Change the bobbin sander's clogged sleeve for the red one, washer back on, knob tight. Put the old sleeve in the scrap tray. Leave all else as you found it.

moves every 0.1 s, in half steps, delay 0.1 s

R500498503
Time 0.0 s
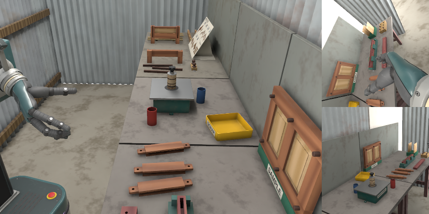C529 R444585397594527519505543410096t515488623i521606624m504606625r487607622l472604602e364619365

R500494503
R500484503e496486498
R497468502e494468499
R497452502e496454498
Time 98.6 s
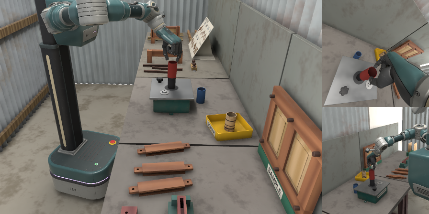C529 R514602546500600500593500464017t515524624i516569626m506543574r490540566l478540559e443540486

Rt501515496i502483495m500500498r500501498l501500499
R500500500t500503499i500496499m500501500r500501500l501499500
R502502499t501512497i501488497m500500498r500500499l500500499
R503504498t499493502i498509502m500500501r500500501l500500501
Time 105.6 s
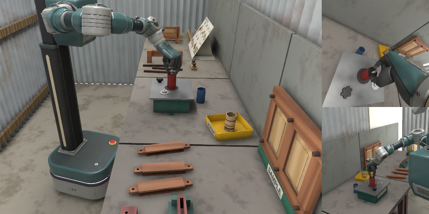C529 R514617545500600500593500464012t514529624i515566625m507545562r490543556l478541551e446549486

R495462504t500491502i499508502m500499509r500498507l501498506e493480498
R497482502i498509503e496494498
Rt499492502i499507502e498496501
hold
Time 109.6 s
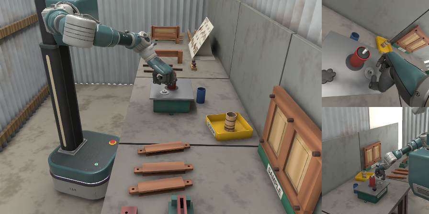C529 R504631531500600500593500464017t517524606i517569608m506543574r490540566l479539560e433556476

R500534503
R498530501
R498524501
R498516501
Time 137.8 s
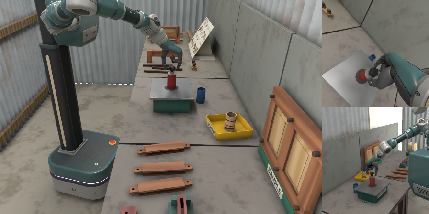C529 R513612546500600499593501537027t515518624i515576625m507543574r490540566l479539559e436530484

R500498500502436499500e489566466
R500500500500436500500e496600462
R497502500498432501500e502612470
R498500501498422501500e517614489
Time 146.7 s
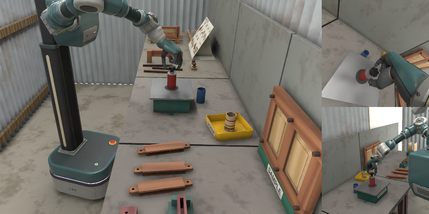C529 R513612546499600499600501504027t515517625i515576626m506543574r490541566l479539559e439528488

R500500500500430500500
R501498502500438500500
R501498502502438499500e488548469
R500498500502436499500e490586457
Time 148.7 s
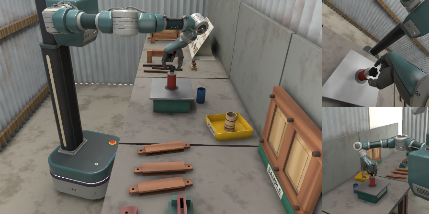C529 R514612546500600501400500497027t515517625i515576626m506543574r490541566l479539559e467554516

R499500498497492500500
hold
R500498503499500498500
hold
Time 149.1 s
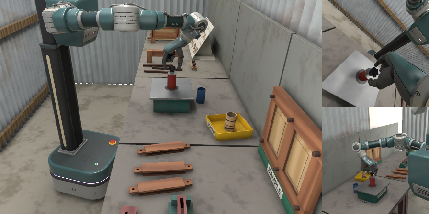C529 R514612545500600500400500494027t515517625i515576626m506543574r490541566l479539559e467552516

Rt500502500i500497500
R497500502t500505500i500494500
R497500502500502500500t500505500
Rt500505500i500494500
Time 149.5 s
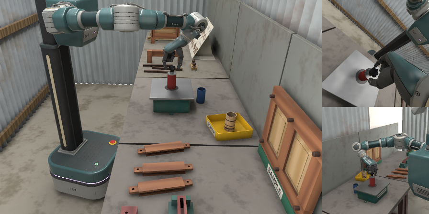C529 R514612545500600500400500494021t515521625i515572626m506543574r490541566l479539559e467552516

Rt500504500i500494500
R500498503500502500500t500505500i500494500
Rt500505500i500494500
Rt500505500i500498500
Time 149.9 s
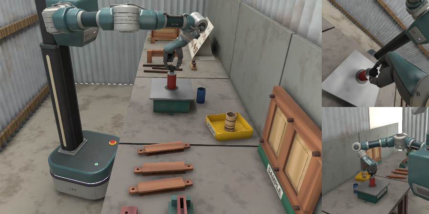C529 R514612545500600500400500495015t515525625i515567626m506543574r490541566l479539559e467553516

R497500502500502500500t500502500i500495499
R498500501499504498500t500508498i501489497m500500499r500500499l500500499
R498500501500506500500t501514496i502483495m500500497r500500497l500500497
R500500503500520500500t501512497i502486496l501500497
R500500503500542500500t501506498i501491498m500500497r500500497l501501497
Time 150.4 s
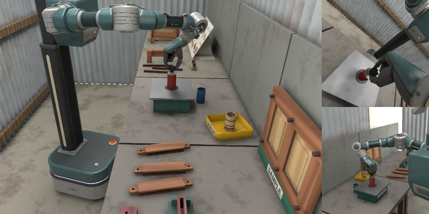C529 R514612545500600500400500499012t515527625i515565626m506544572r490541564l479539557e467553516

R498500501500570500500m500500497r500500497l501501498e486508468
R498500501500594500500t501508498i502490497m500500497l500501498
R498498501500606500500t501510498i502488497m500500497r500500497l500500498e461506429
R498500501502610499500t501512497i502487496m500500497l500500498
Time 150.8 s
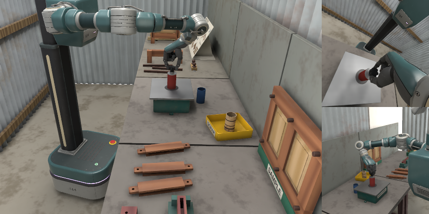C529 R514612545500600500408500540013t515527624i515565626m506544569r490541561l479540555e464554510

R498498501502612499500t502514497i502485496m500500497r500501497l500501498e437494412
R498498501502612499500t502515496i502484495m500500497
R498498501500612500500i502483495m500500497r500501498l500501499e426484420
R498498501502612499500m500501498r500501498l500501499
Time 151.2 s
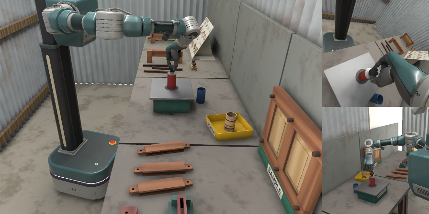C529 R514613545500600500470500595012t514528624i515565626m506544565r490541558l479541552e450553489

R498498501500612497500t503515496m500501498e428462442
R498498501500608497500
R498498501502596499500e455434481
R498498501502582499500
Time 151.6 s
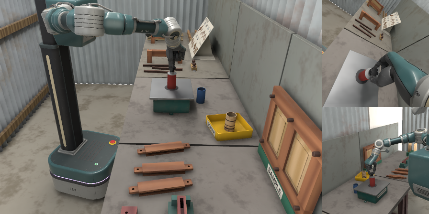C529 R514613545500600500543500590012t515528624i515565626m506545563r490542556l478542551e437543481

R500498503499572498500
R498500504499564498500e499402541
R498500504499554498500t500513497i502486496r499501500e506392561
R498498504500548500500t500508498i501491497
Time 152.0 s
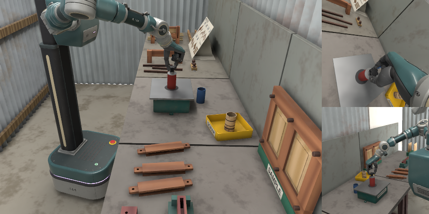C529 R514613545500600500580500560012t516528624i515565626m506545562r490542556l478542551e436524488

R498498504500544500500t501507498e512424569
R497500502500544500500i501492498m500500501e508460540
R497500502501552502500e506508498
R497500502503572500500t502508498i502490497e510550467
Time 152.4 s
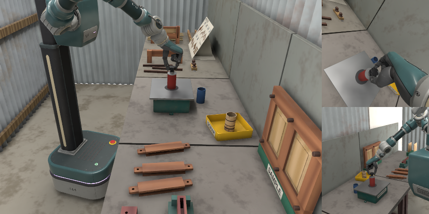C529 R514613545500600499594500533013t515527624i515565626m506545563r490543556l478542551e438515496

R498500501502590499500t502509498i502488497e525578463
R498498501500602497500t502511498i502486496e541574488
R500498503500610500500t502512497i502485496
R498498504500612500500t502514496i502484495m500500499
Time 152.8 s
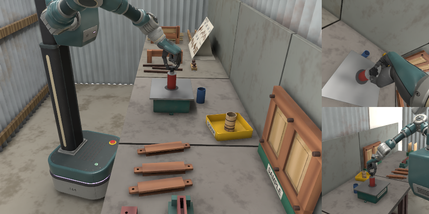C529 R514613545500600500596500473012t515527624i515565626m506545563r490543556l478542551e445527494

R498498504500612500500t502515496i503483495e564502577
R497498502501612502500
R497498502501614502500e556514576
R498498504501614502500
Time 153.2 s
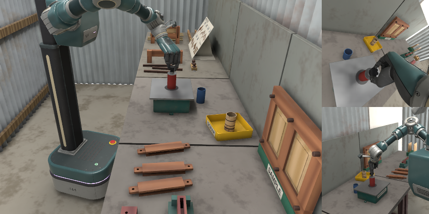C529 R514613545500600500550500413012t515527624i516565626m506545562r490543556l478542551e457528509

R496500505501612502500
R498500504501612502500e539538551
R496500505501604502500e529526548
R496498505501570502500
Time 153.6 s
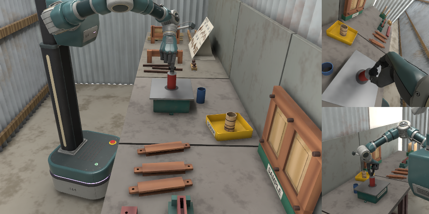C529 R514613545501600499476500403012t515527624i516565626m506545562r490543556l478542551e464534520

hold
hold
hold
Rt501508498i500492498
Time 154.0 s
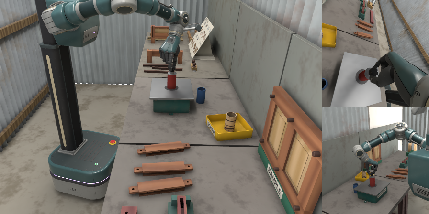C529 R514613545500600500456500410012t516528624i516565626m506545562r490543556l478542551e465534521

Rt499500500i499500500
Rt499499500i500501500
R498500504500496500500t500498500i501501500
Rt500498500i501501500
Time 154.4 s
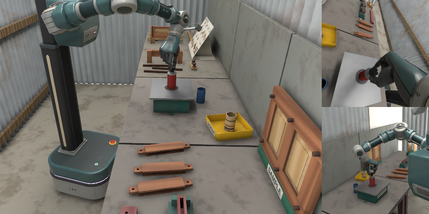C529 R514612545500600500456500410015t515526624i516567626m506545562r490543556l478542551e465534521

R498500501500492500500t500497500i500502500
R498500501500476500500t500492500i500509499m500499504r500499502l501498502
R498500501500454500500i499511499m500499506r500498506l501497503
R498498501500426500500i499506499m500500506r500499505l500498505e479470476
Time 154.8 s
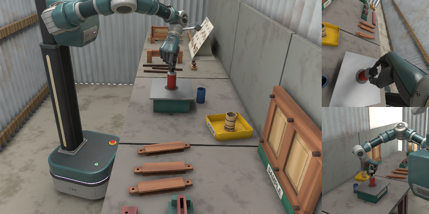C529 R514613545500600500467500406022t515521624i516573626m506544565r490542557l478540552e464533519

R498498501500404500500i499501500m500500506e472478454
R498498501500392500500m500500506r500500502l501500503e464492434
R500500503500388500500r500500502l501500502
R501498502499388498500r500500502
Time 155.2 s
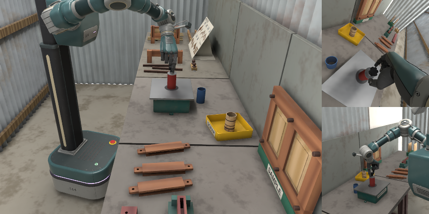C529 R514613545500600500532501405027t515517624i515576625m506544573r490541562l479539557e457530508

R500498503499390498500r500500502l500500502e444492424
R498498501499390498500
R498498501499390498500e434506424
R500500500500392500500r500499501
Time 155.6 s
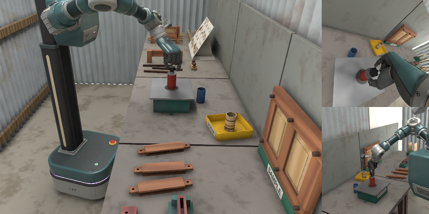C529 R514613546500600500584500446028t515517624i515576625m506544574r490541565l478539559e448529497

R500498500500396500500e443514443
R500500500500408500500r500499501
R500498500500422500500
R501500502500432500500
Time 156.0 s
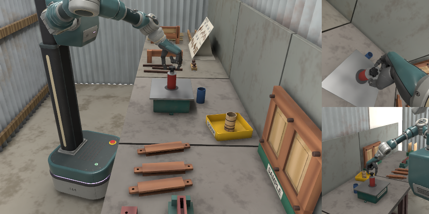C529 R513613545500600500598500522028t515517624i515576625m506544574r490540566l478539559e436531484

R501498502500436500500
R500500503500436500500e492566470
R498500501500434500500e493596465
R496502498500432500500
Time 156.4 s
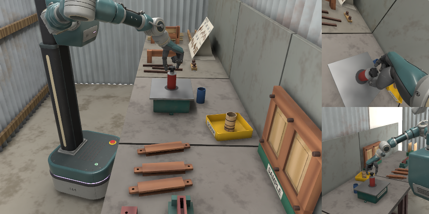C529 R514613546499600500579500562028t515517624i515576625m506544574r490540566l478539559e435542479

R497500500499424498500
R500498503499416498500
R498500504500404500500
R500500503500396500500
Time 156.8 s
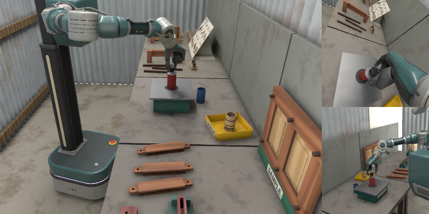C529 R514613545500600500537500593028t515517624i515576625m506544574r490540566l478539559e440555481

R500500503500390500500e572528561
R498498504499388498500
R498498504497386500500e579504586
R497500502497388500500
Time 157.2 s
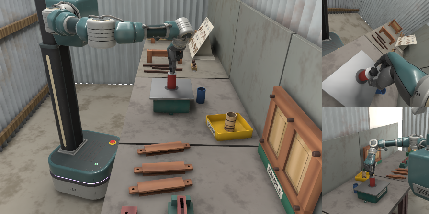C529 R514612545500600501463499593028t515517624i515576625m506544574r490540566l478539559e454559494

R498500501497388500500e565496591
R498500501497388500500e557490590
R498498501496388498500e546470583
R498498501496388498500e536464573
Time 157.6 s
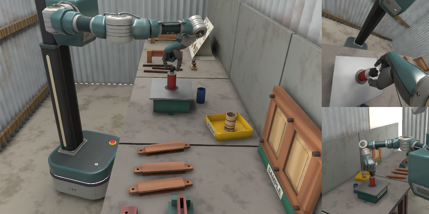C529 R514613546500600502409499541028t515517624i515576625m506544574r490540566l478539559e465557510

R500496500494414499500
R500498500496456501500
hold
hold
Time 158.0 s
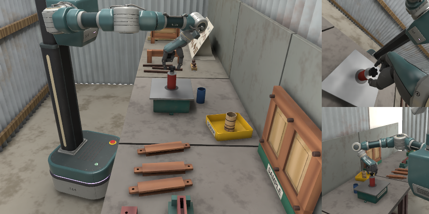C529 R514612545500600500400500494028t515517624i515576625m506544574r490540566l478539559e467554516

hold
Rt500503500i500496500
Rt500505500i500495500
Ri500495500
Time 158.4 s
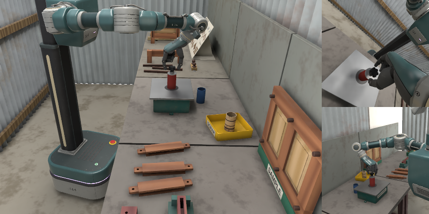C529 R514613545500600500400500494025t516519624i515574625m506544574r490540566l478539559e467554516

Rt499504500i500495500
Rt499504500i500495500
Rt500504500i500495500
Rt500504500i500495500
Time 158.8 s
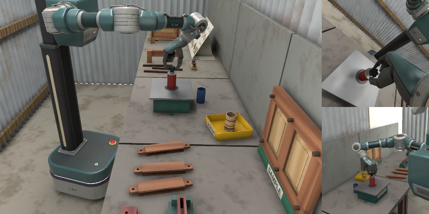C529 R514613545500600500400500494017t515524624i515568626m507544574r490540566l478539559e467554516

Rt500504500i500494500
Rt500504500i500499500
Rt501509498i502490497
Rt502523492i504476490m500500497r500500497l501501498
Rt504535485i507464483
R498500501500506500500t504536484i507463482m500500497r500500497l501501497e500494503
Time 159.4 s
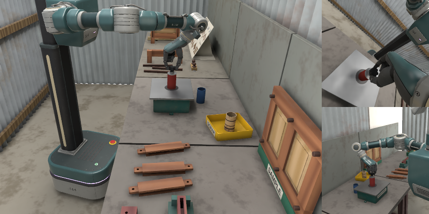C529 R514613545500600500400500494012t515528624i515565625m507544573r490540565l479539559e467554516

R498500501500526500500t504533486i507467484m500500497r500500497
R498500501499550498500t503525491i505474490m500500497l500500498
R498500501502582499500t502517495i503482494m500500497r500500497l500500498
R498502501502606499500t503518494i501480493m500500497l500500498e468510436
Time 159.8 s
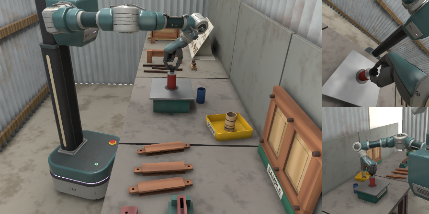C529 R514613546500600500401500517010t513529624i520564625m507544568r490540561l479540555e466554512

R497502500502618499500t506522493i499476491m500500497r500501497l500501498
R498502501500618500500t506526490i503473489m500500497r500501497l500501498e443500413
R498502501500620500500t506530488i506470487m500500497l500501498
R497502500500620500500t508534486i502467484m500501498r500501498l500501498e423490410
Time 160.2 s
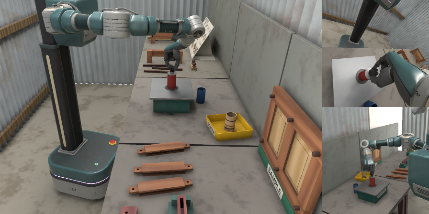C529 R514613546500600500443500582010t512529624i524563626m507544565r490541558l478541553e455554496

R496502498502620499500t511536484i499464481m500501498
R500502500502618499500i506464482r500501499e424468435
R500502500502610499500r500502499
R498502501500600497500e444440470
